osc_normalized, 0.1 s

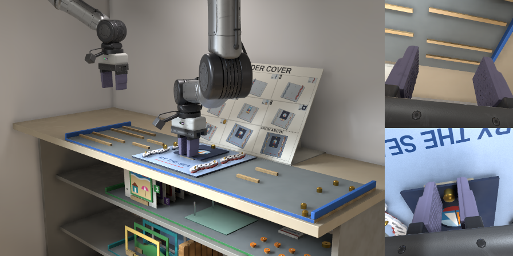R 176 9 35, 0 0 -100, -2 100 0, 22. L 151 339 197, 0 0 -100, -2 100 0, 67. Base. Camera -747 -977 415, 67 71 -22, 72 -69 0

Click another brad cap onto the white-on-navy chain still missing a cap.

[0.000, -0.009, 0.037, 0.000, 0.000, 0.000, 0.54, 0.000, 0.000, 0.000, 0.000, 0.000, 0.000, -0.42, 0.000, 0.000, 0.000]
